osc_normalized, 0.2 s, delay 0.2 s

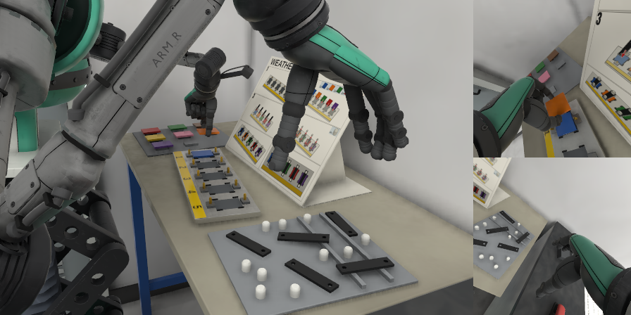R 321 -433 265, 0 0 -100, 100 0 0, 96, tips 15 -12 123, 21 106 124, 4 106 125, -13 107 122, -28 104 102. L 443 277 80, -2 0 -100, -10 -99 0, 25, tips 14 -19 124, 15 -72 125, 6 -45 62, -10 -43 56, -22 -42 51. Base. Camera 65 -768 413, 39 85 -35, 91 -41 0

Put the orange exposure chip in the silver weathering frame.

[0.000, 0.000, 0.000, 0.000, 0.000, 0.000, -1.00, 0.000, 0.000, 0.000, 0.000, 0.000, 0.000, 0.000, 0.000, 0.000, 0.000, 0.000, 0.000, 0.000, 0.000, 0.000, -0.088, -0.204, -0.056, 0.001, 0.009, -0.025, 0.80, 0.000, 0.000, 0.000, 0.000, 0.000, 0.000, 0.000, 0.000, 0.000, 0.000, 0.000, 0.000, 0.000, 0.000, 0.000, 0.000, 0.000, 0.000]
